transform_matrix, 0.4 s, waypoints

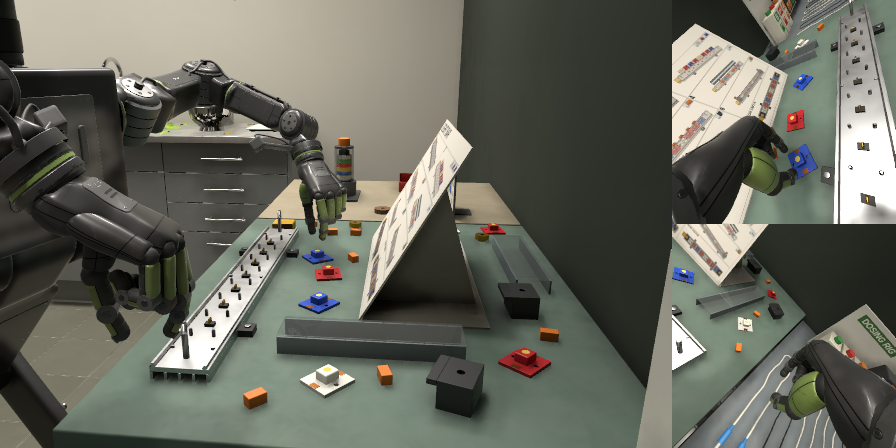R 419 -223 151, 0 -1 -100, 88 47 0, 15, tips 15 26 124, 15 68 125, 6 44 75, -10 40 66, -21 39 60. L 333 385 57, 0 -1 -100, -77 64 0, 15, tips 15 -26 124, 15 -68 125, 6 -44 75, -10 -40 66, -21 -39 60. Base. Camera 729 -573 368, -33 90 -28, 94 35 0
right matrix: -0.468 0.884 0.002 0.419 0.884 0.468 -0.006 -0.223 -0.007 -0.001 -1.000 0.151; gripper: 0.015; thumb: 0.015 0.026 0.124; index: 0.015 0.068 0.125; middle: 0.006 0.044 0.075; ring: -0.010 0.040 0.066; little: -0.021 0.039 0.060
left matrix: -0.637 -0.771 0.000 0.333 -0.771 0.637 -0.007 0.385 0.005 -0.004 -1.000 0.057; gripper: 0.015; thumb: 0.015 -0.026 0.124; index: 0.015 -0.068 0.125; middle: 0.006 -0.044 0.075; ring: -0.010 -0.040 0.066; little: -0.021 -0.039 0.060
base: 0.000 0.000 0.000

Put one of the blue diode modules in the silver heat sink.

right matrix: -0.468 0.884 0.004 0.420 0.884 0.468 -0.007 -0.222 -0.008 0.000 -1.000 0.151; thumb: 0.015 0.025 0.125; index: 0.015 0.068 0.126; middle: 0.006 0.044 0.074; little: -0.021 0.039 0.059
left matrix: -0.637 -0.771 0.000 0.338 -0.771 0.637 -0.010 0.377 0.008 -0.006 -1.000 0.018; index: 0.015 -0.068 0.126; middle: 0.006 -0.043 0.074
